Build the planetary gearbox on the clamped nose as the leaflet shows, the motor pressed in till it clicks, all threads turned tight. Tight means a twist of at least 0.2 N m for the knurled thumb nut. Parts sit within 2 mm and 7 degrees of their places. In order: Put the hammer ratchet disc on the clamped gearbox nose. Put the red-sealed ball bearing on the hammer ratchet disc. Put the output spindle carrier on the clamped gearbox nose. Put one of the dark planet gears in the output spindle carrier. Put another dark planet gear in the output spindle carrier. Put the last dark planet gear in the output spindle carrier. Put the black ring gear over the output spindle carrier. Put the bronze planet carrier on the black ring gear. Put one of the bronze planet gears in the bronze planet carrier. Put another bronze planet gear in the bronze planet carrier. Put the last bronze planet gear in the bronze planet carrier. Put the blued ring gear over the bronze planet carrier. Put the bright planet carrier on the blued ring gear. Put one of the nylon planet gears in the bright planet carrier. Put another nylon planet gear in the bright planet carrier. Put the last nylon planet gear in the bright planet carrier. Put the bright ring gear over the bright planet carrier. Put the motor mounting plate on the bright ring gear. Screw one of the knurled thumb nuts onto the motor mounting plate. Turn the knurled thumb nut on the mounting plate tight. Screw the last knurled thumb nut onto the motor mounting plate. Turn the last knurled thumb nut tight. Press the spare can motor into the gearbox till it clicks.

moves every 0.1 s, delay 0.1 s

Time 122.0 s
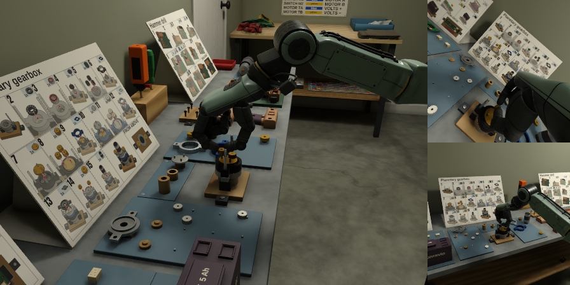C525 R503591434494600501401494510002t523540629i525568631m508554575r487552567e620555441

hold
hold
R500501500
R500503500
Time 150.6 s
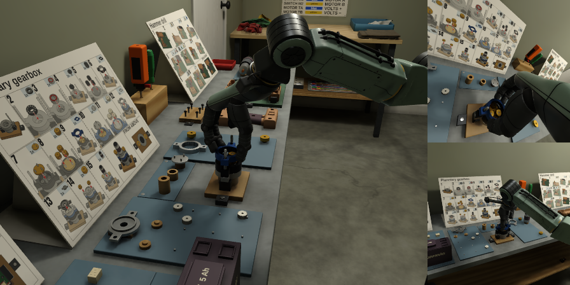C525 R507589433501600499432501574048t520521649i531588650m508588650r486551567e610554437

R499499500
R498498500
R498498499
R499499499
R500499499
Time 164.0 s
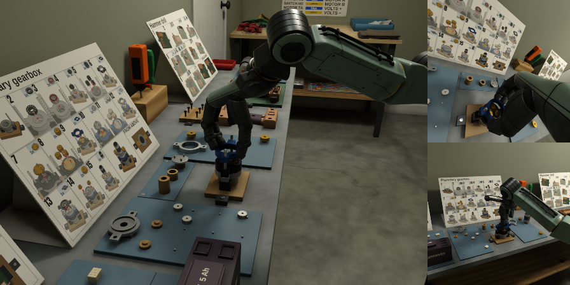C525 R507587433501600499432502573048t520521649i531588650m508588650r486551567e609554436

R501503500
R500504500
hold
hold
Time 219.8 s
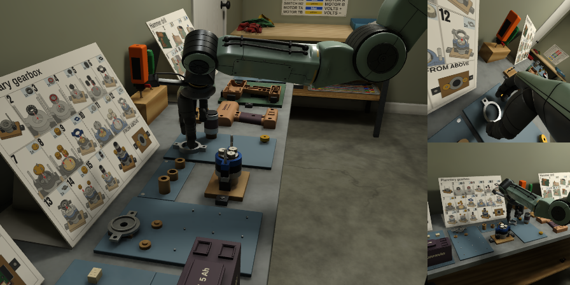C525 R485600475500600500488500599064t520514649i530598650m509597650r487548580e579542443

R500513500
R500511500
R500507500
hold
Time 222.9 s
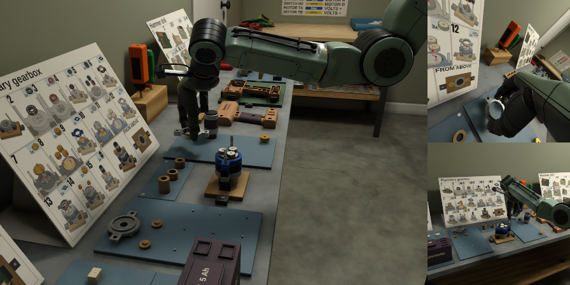C525 R487592471500600500473500596049t519520649i530588650m508588650r487551567e584545442

R509486483500482500500
R509488483500482500500
R509488483500482500500
R509489483499482500500
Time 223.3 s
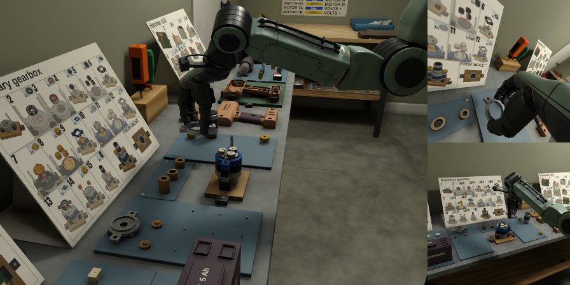C525 R491586463500600500447500585049t519520649i530588650m508588650r487551567e594549441

R509489483499482500500
R509490483500482500500
R509491483500482500500
R509492483499482500500
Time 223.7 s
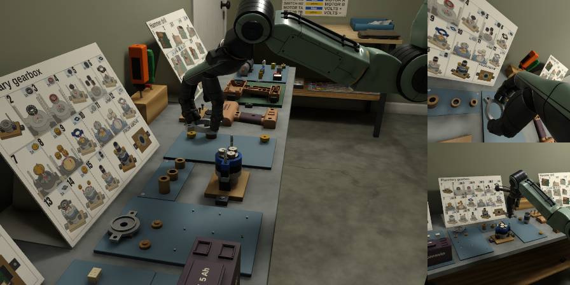C525 R495582456500600501426500567049t519520649i530588650m508588650r487551567e601552441

R509491483499482500500
R509491484499482500500
R509492483499482499500
R509494483499482499500
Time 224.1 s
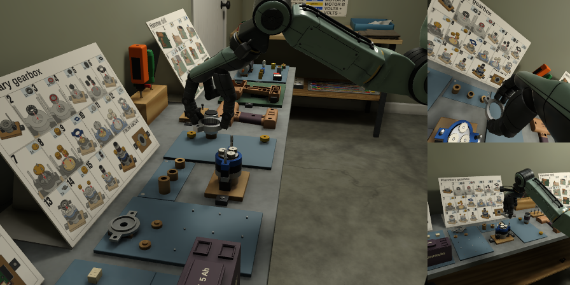C525 R498578448500600500410500544049t519520649i530588650m508588650r487551567e607553442

R509494483500482500500
R510495484500482500500
R509495483499482500500
R509496483499482500500
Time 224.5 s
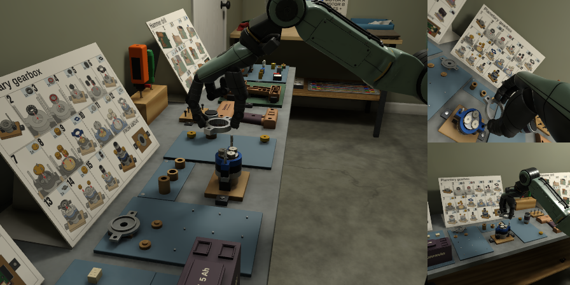C525 R502576441500600500402500518049t519520649i530588650m508588650r487551567e611554442

R509499484499482500500
R509502484499482500500
R507506487499486500500
R505510490499490499500
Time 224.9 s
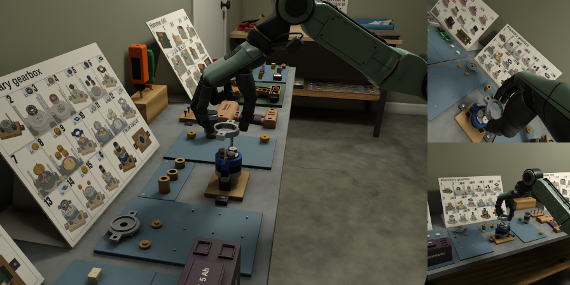C525 R506577434500600500400500492049t519520649i530588650m508588650r487551567e614555442

R503508495
R501503499500498500500
hold
hold
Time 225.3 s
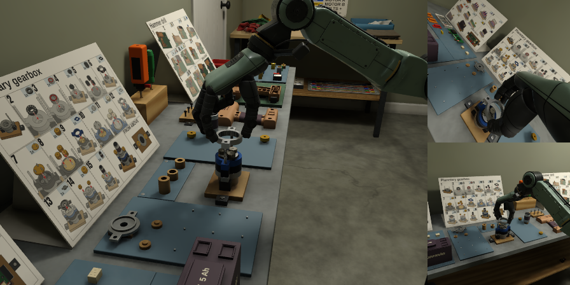C525 R507579433501600500401501487049t519520649i530588650m508588650r487551567e615555442

R500501500
R500503500
R500504500
R500504500
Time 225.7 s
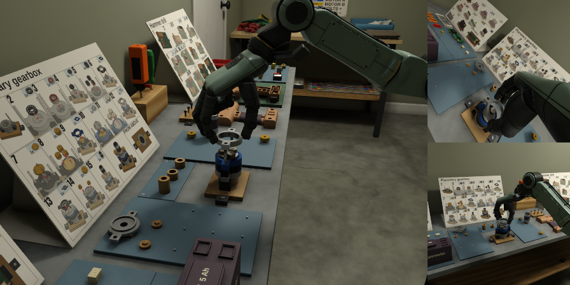C525 R507580433501600500401501487049t519520649i530588650m508588650r487551567e615555442

hold
hold
hold
R500506500t502516498
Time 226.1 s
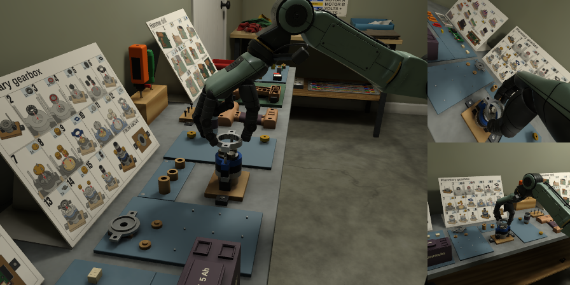C525 R507581433501600500401501487049t519520649i530588650m508588650r487551567e616555442

R500513499
R500512499
R501507500
hold
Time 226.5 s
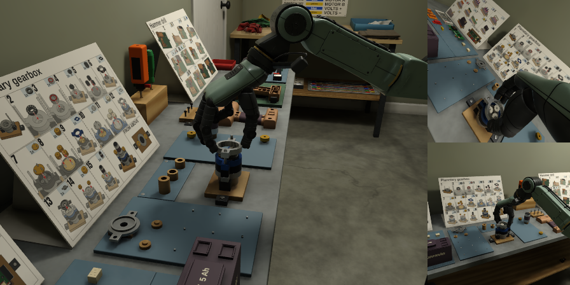C525 R507585432501600500401501487049t520520649i530588650m508588650r487551567e617555442

hold
hold
R500503500
R499506500
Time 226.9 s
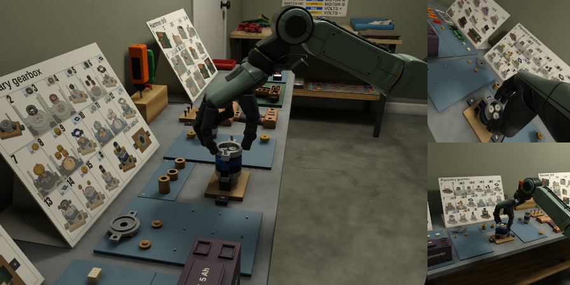C525 R507586432501600500401501487049t520520649i530588650m508588650r487551567e618555442

hold
R500501500
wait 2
Rt500512498i500495499m500495499
Rt500504500i500498500m500498500
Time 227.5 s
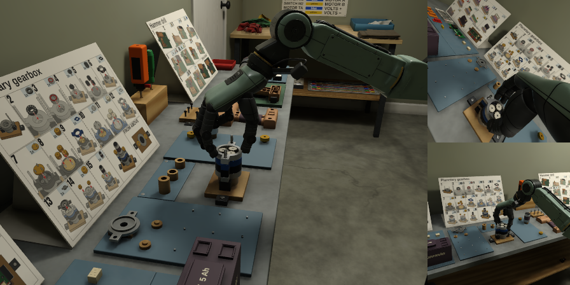C525 R507588432501600500401501487049t520520649i530588650m508588650r487551567e618555442

Rt500499500i500501500m500501500
hold
Ri500501500m500501500
Rt500499500i500501500
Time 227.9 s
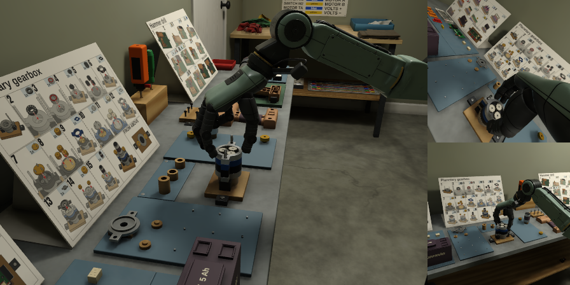C525 R507588432501600500401501487052t520518649i531589650m508590650r487551567e618555442

Rt500497500i500503500m500503500
Rt500495500i500506500m500506500r500499503
Rt500498500r500498507
Rt500501500r500497508
Rr500499507
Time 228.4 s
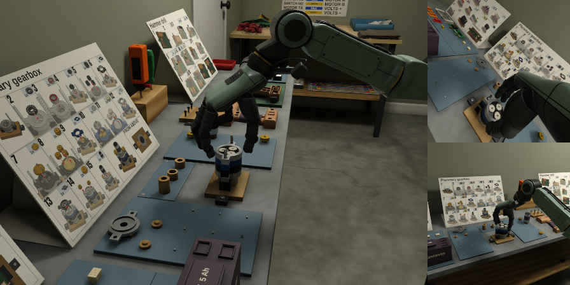C525 R507587432501600500401501487062t520515649i531595650m508596650r487549573e618555442

Rr500500505
Rr500500503
Rr500500502
hold
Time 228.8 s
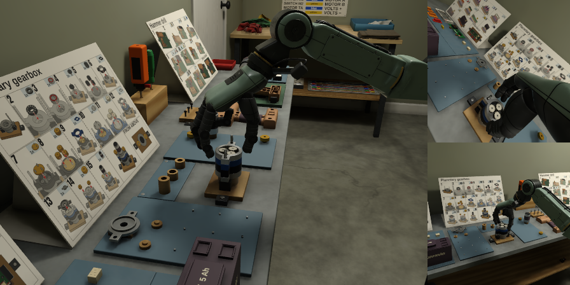C525 R507587432501600500401501487060t520516649i531595650m508596650r487549579e618555442

R500498500t500499500i500502500m500502500
R500486500t500498500
R498473498
R487474489500503500500
R475483478500506500500
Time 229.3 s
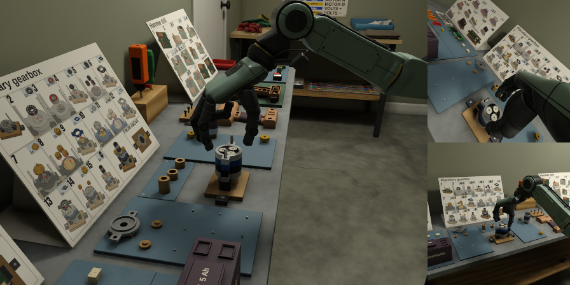C525 R506580432500600500401500488064t520515649i531597650m509598650r487549580e613554442

R467495471500507499500
R464504469500507500500
R464510469500508501500
R465513469500508501500
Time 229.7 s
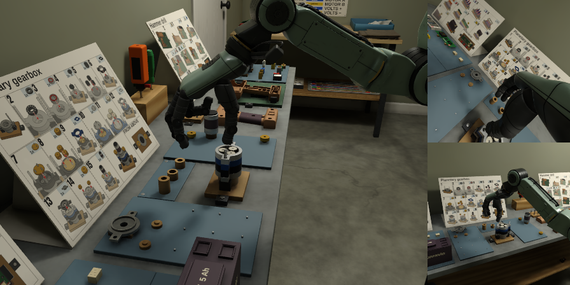C525 R491579419501600500400501498064t520515649i531597650m508598650r487549580e599551437

R466514469500507501500
R466516469500507501500
R465519470500508501500
R466520471500507501500
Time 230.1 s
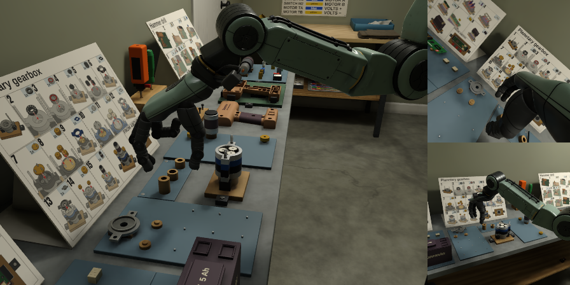C525 R476586406501600500401501510064t520515649i531597650m508598650r487549580e585544429

R470520474500506502500
R474520476500506502500
R479520481500505501500
R484519486499503501500
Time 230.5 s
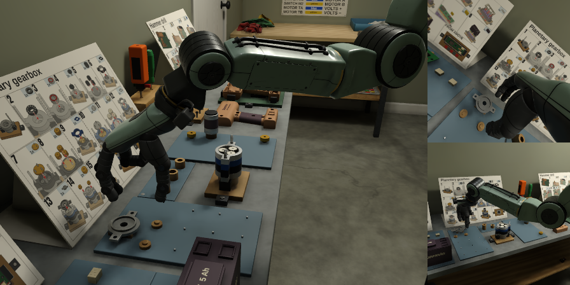C525 R463594395501600501402501520064t520515649i531597650m509598650r487549580e573535421

R491515492499502501500
hold
hold
R501500501500500501500
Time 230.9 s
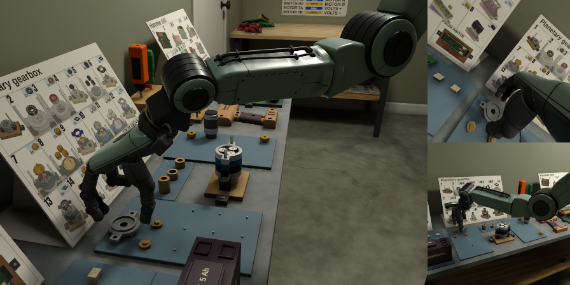C525 R459599392501600500402501522064t520515649i531597650m509598650r487549580e570533420

hold
hold
hold
R499507500
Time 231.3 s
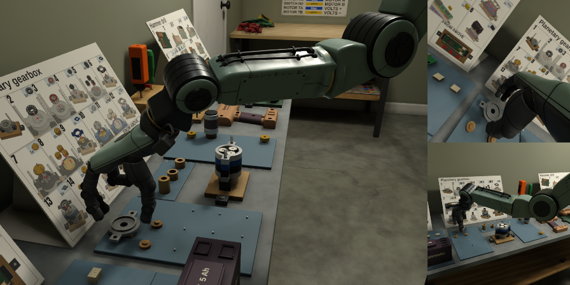C525 R460599392500600500402500522064t520515649i531597650m508598650r487549580e570533420

R499513501
R499513501
R500510500
hold
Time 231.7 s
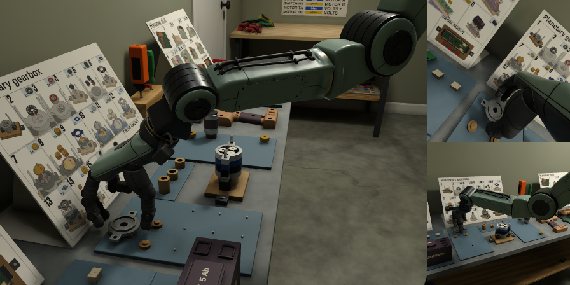C525 R459604392500600500402500522064t520515649i531597650m508598650r487549580e569532419

R501501500
hold
hold
Rt500502500i500498500m500498500
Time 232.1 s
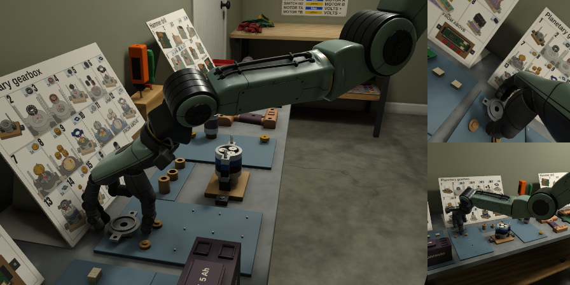C525 R459605392500600500402500522064t520515649i531597650m509598650r487549580e569532419

Rt500505500i500495500m500495500
Ri500495500m500495500
R500500500t500504500i500495500m500495500
Rt500504500i500495500m500495500
Rt499504500i500495500m500495500
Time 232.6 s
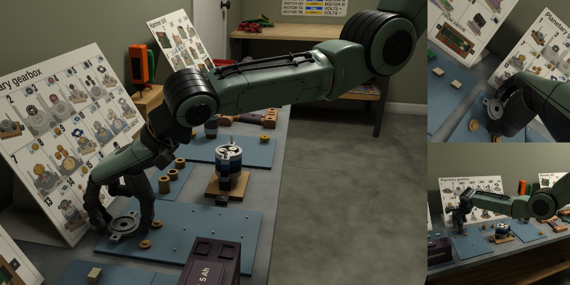C525 R459605392500600500402500522053t520519649i531591650m508592650r487549580e569532419

Rt499500500i500499500m500499500
Rt500506499i499498500m500498499r500500499
Rt501513498i499495499m500495498r500500496
Rt501517497i499493499m499493498
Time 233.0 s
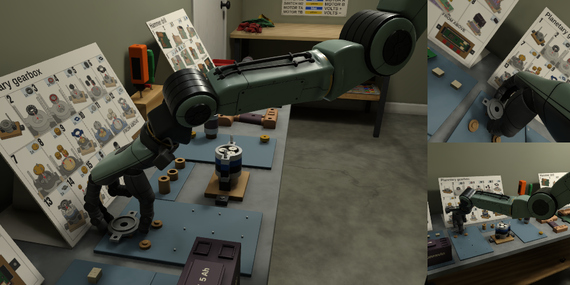C525 R459605392500600500402500522051t519520649i531590650m508590650r487549579e569532419

R500499500r500500496
R500493500t501516497i499491498m500491498r500500497
R500486500r500500497
R500484500r500501497
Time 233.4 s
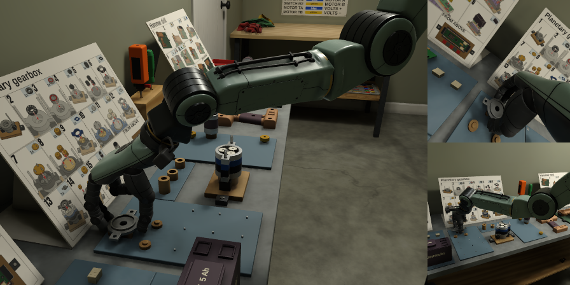C525 R459603392500600500402500522049t520521649i530589650m508589650r487549574e570533420

R500485500
R500491500i500492499r500501497
R500497500
Rr500501497
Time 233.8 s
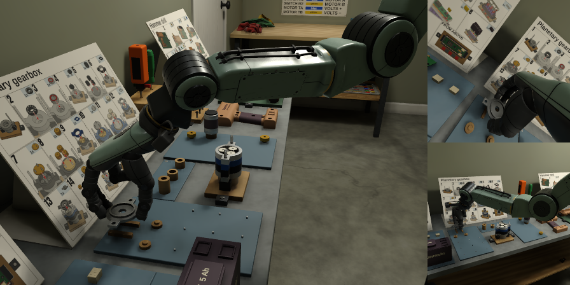C525 R459598392500600500402500522049t520521649i531589650m508589650r487550570e570533420

hold
R501498501
R508489507
R517480515
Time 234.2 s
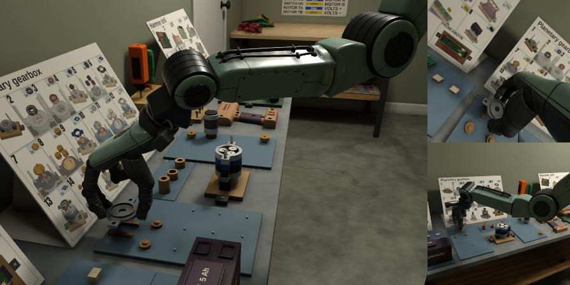C525 R459598392500600500402500522049t520521649i531589650m509589650r487551568e570533420

R525478521
R529479526
R532481529
R534483530
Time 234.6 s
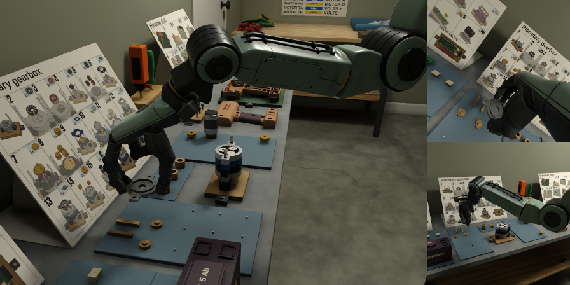C525 R471587402499600500402499522049t520521649i531589650m509589650r487551568e584544427

R536485531
R537485532500501498500
R537487533
R537489533
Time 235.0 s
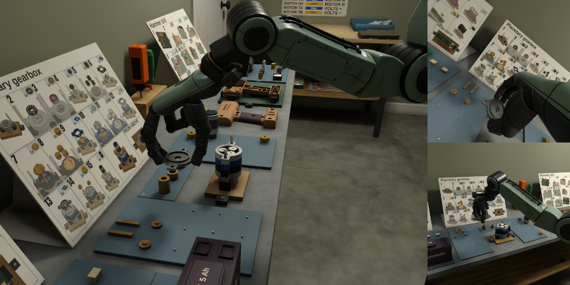C525 R485581413499600499403500523049t520521649i531589650m509589650r487551568e595549433

R538493533
R537497533
R531504527t502516498r500501499
R521511518
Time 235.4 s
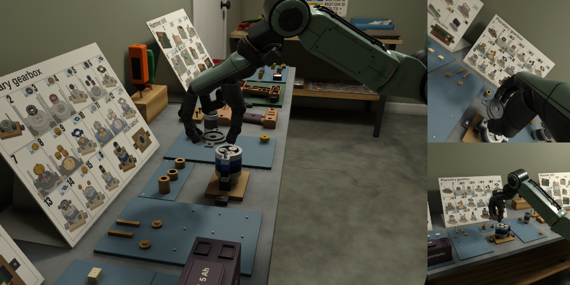C525 R503578429500600499403500523049t520521649i531589650m509589650r487551568e613554440

R511511510
hold
R500501500
hold
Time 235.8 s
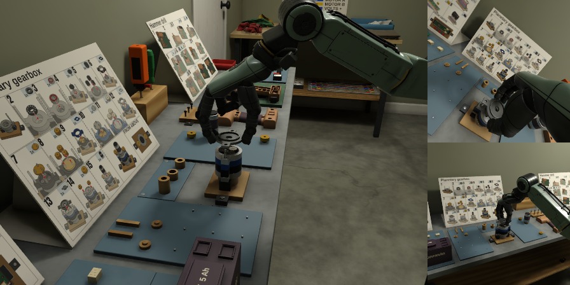C525 R507581433500600499403501523049t520521649i531589650m509589650r487552567e617555441

R500500500
R500501500
R500503500
R500504500
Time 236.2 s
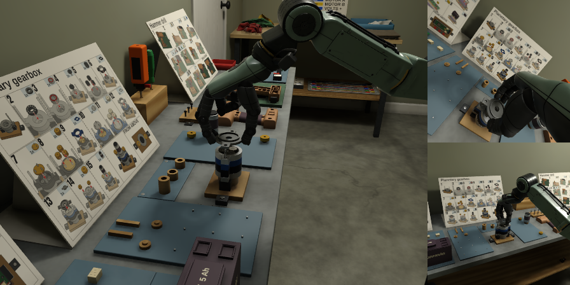C525 R507582433501600500403501523049t520521649i531589650m509589650r487552567e617555441

R500504500
R500503500
hold
hold
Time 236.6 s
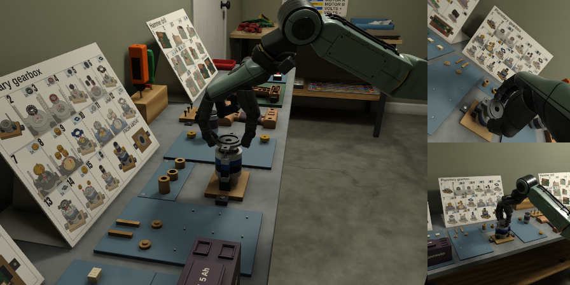C525 R507583433501600500403501523049t520521649i531589650m509589650r487552567e617555441

hold
R500504500
R501508500
R501508500
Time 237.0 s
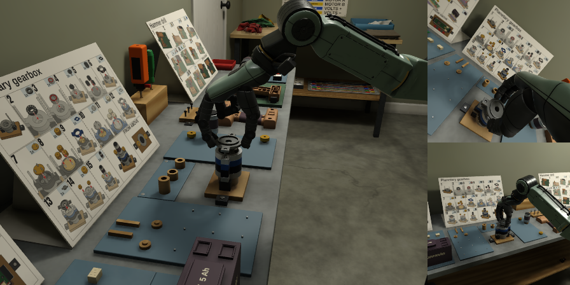C525 R507584433501600500403501523049t520521649i531589650m509589650r487552567e618555441

R500507500
hold
hold
hold
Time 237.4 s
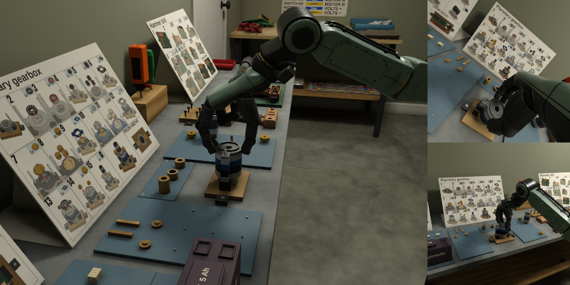C525 R507587433501600500403501523049t520521649i531589650m509589650r487552567e618555441

Rt501508499i499496499m500496499
Rt500501500i500499500m500499500
Rt500499500i500501500m500501500
hold
Rt500499500i500501500m500501500
Ri500501500m500501500
Rt500496500i500505500m500505500r500500501
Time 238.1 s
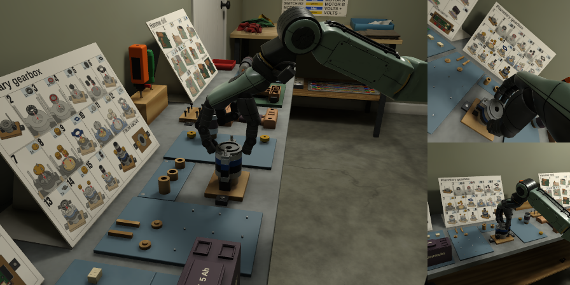C525 R507587433501600500403501523053t520518649i531590650m509591650r487552567e618555441

Rt500494500i500508500m500508500r500498506
Rt500496500
Rr500499506
Rr500499506
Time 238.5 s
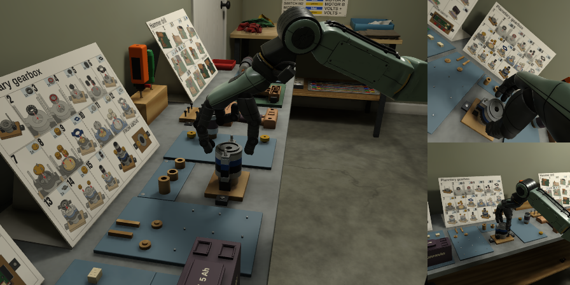C525 R507587433501600500403501523066t520514649i531598650m509598650r487550572e618555441

Ri499500500r500499506
Rt499500500r500499504
hold
hold
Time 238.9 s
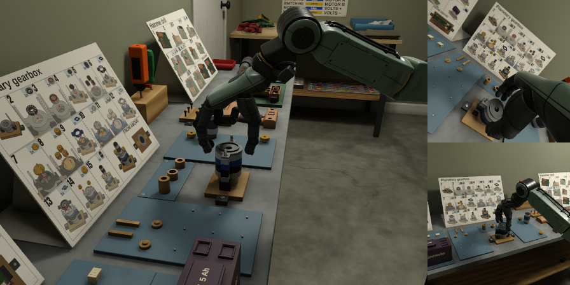C525 R507587433501600500403501523066t519513649i530598650m509599650r487549579e618555441

R500485501500499500500t500504500i500497500m500496500r500500501
R498471504500498500500t500507500i500493500m500493500
R494474515500492500500t500510500i500490500m500490500
R490485527500485500500t500511500i500490500m500494500
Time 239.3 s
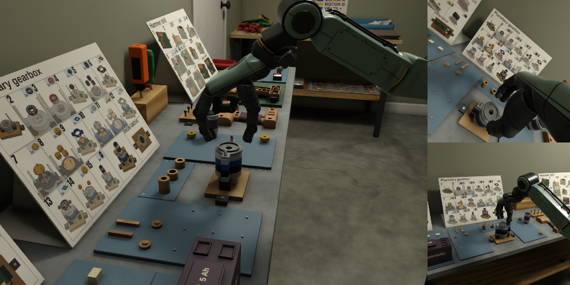C525 R506578435500600500402500517053t519520649i530591650m509592650r487548580e615555441

R488493533500483500500t500503500i500495500m500495500
R487497534500483500500t500503500i500497500m500496500
R487500533500483500500m500498500
R488501532500483500500t501507499i500496500m499497499r500500498
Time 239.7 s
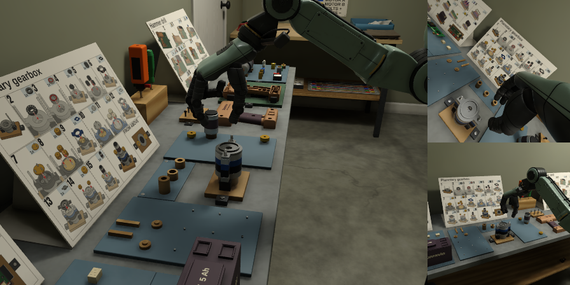C525 R501576450501600500400501491041t519526649i530585650m509586650r487549580e608553446

R489502532500483500500t500502500i500499500m500499500r500500499
R488502533500482500500m500499500r500500501
R488503533500482500500r500500501
R488504533500483501500
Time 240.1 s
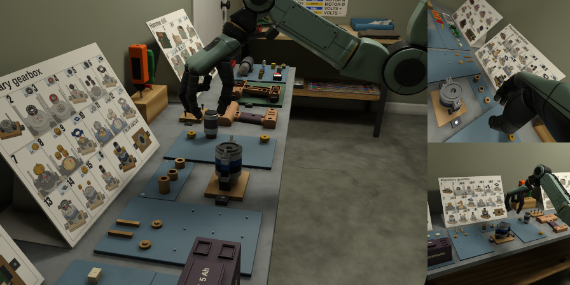C525 R496577464501600500407501464038t520528649i530584650m508585650r487549580e597550454

R488506533500483501500
R488506533500483500500
R488507533500483500500
R488509532500483500500
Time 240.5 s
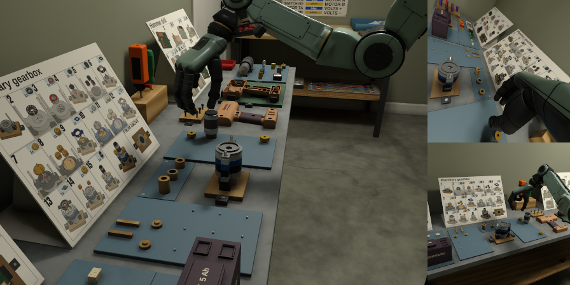C525 R490580479500600499420500441038t519528649i530584650m508585650r487549580e586543464

R488512530501484500500
R489514529501485501500
R492521524500488501500
R494531517500491500500
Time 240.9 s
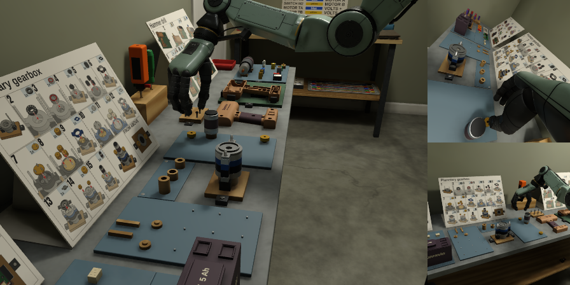C525 R486586490500600500434500425038t519528649i530584650m508585650r487549580e577536473

R497532509501495500500
R499525503
R500515500
R501505499
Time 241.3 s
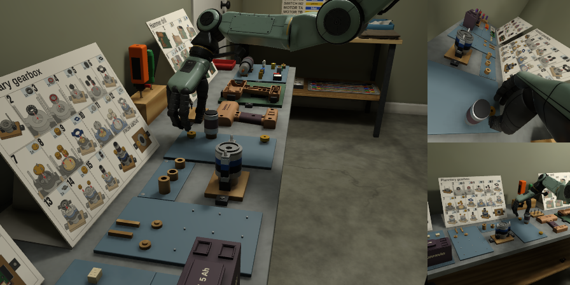C525 R485599494500600500439500421038t519528649i530584650m508585650r487549580e572530477

hold
hold
R500508500
R499514499
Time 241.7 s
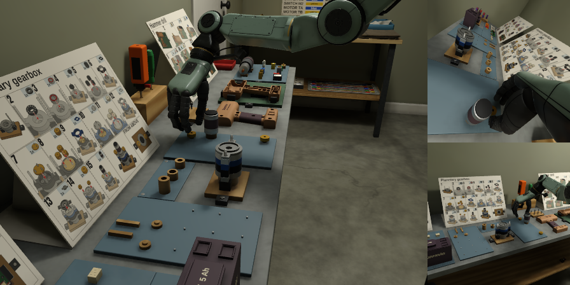C525 R485600494500600500439500421038t519528649i530584650m508585650r487549580e572530477

R499514499
R500510500
R500506500
hold
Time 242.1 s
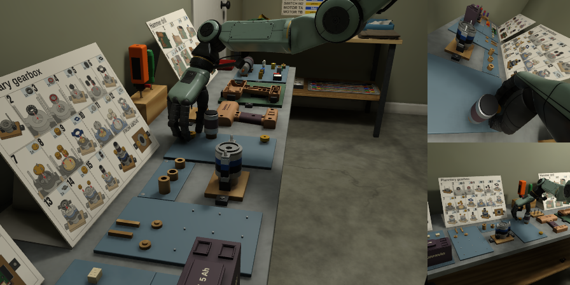C525 R485605494500600500439500421038t520528649i530584650m508585650r487549580e571529478

hold
Rt500503500i500498500m500498500
Rt500506500i500495500m500495500
Rt500506500m500495500
Rt500506500i500495500m500495500
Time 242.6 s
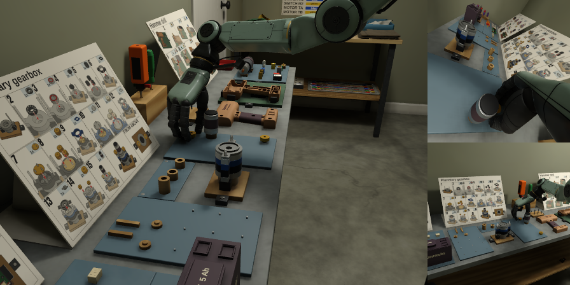C525 R485605494500600500439500421031t520531649i530581650m508581650r487549580e571529478

Rt500505500i500495500m500495500
Rt500505500i500495500m500495500
Rt500506500i500495500m500495500
Rt500506500i500497500m500495500
